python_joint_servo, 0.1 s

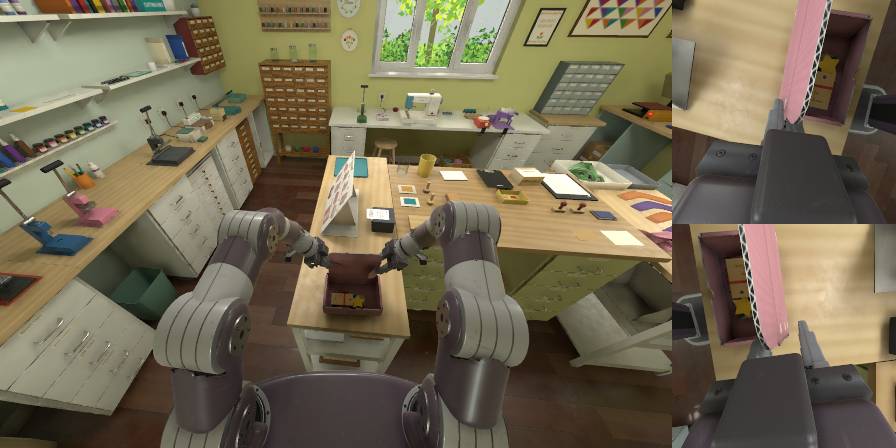R joints 10 37 25 86 50 39 -143, 515 -161 158, 15 46 -87, 99 -2 16, 40. L joints -7 32 40 72 51 36 -128, 522 28 158, 13 -48 -87, -99 2 -16, 7. Torso joints 852. Base. Camera 24 0 851, 72 0 -70, 0 -100 0
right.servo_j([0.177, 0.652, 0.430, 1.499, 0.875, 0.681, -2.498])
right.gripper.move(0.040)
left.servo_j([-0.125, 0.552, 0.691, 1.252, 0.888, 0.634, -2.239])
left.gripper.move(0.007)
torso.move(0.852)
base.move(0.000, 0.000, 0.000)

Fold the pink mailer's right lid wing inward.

right.servo_j([0.175, 0.655, 0.426, 1.494, 0.877, 0.687, -2.491])
left.servo_j([-0.129, 0.560, 0.694, 1.249, 0.889, 0.629, -2.240])
left.gripper.move(0.000)
